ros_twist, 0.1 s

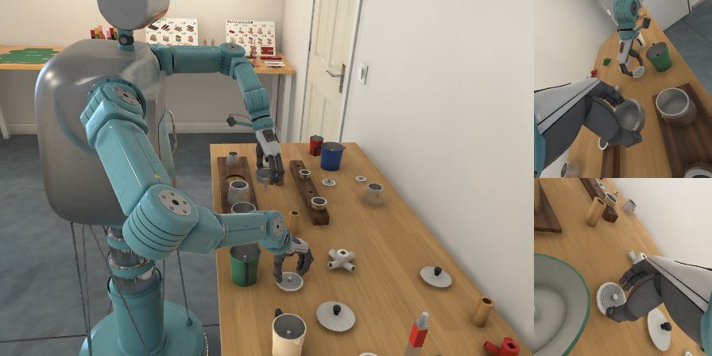R 449 -291 834, 0 0 -100, 89 46 0, 50, tips 16 13 125, 21 82 126, 4 75 126. L 423 -9 967, 0 0 -100, -40 92 0, 59, tips 15 -8 125, 21 -82 125, 4 -80 125. Base. Camera 242 -1055 1532, 15 87 -48, 99 -14 5

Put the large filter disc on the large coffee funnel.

right_twist: {linear: {x: 0.000, y: 0.002, z: -0.016}, angular: {x: 0.00, y: 0.00, z: 0.00}}
right_gripper: {position: 0.042}
right_thumb: {thumb_x: 0.000, thumb_y: 0.012, thumb_z: 0.000}
right_index: {index_x: 0.000, index_y: -0.022, index_z: 0.000}
right_middle: {middle_x: 0.000, middle_y: -0.021, middle_z: 0.000}
left_twist: {linear: {x: -0.195, y: -0.128, z: -0.013}, angular: {x: -0.05, y: -0.03, z: -0.29}}
left_gripper: {position: 0.044}
left_thumb: {thumb_x: 0.000, thumb_y: 0.000, thumb_z: 0.000}
left_index: {index_x: 0.000, index_y: 0.000, index_z: 0.000}
left_middle: {middle_x: 0.000, middle_y: 0.000, middle_z: 0.000}
cmd_vel: {linear: {x: 0.000, y: 0.000}, angular: {z: 0.00}}
